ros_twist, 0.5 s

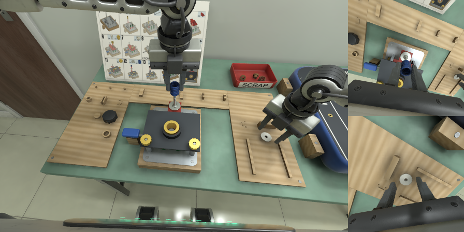R 356 -298 37, 0 0 -100, -79 -61 0, 50. L 424 8 167, 0 0 -100, 3 -100 0, 25. Base. Head 2 55. Camera 112 2 467, 57 2 -82, 3 -100 0

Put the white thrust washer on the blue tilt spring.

right_twist: {linear: {x: 0.000, y: 0.001, z: -0.036}, angular: {x: 0.00, y: -0.02, z: 0.00}}
right_gripper: {position: 0.010}
left_twist: {linear: {x: 0.000, y: 0.002, z: -0.088}, angular: {x: 0.00, y: 0.00, z: 0.00}}
left_gripper: {position: 0.000}
cmd_vel: {linear: {x: 0.000, y: 0.000}, angular: {z: 0.000}}
head: {pan: 0.00, tilt: 0.00}
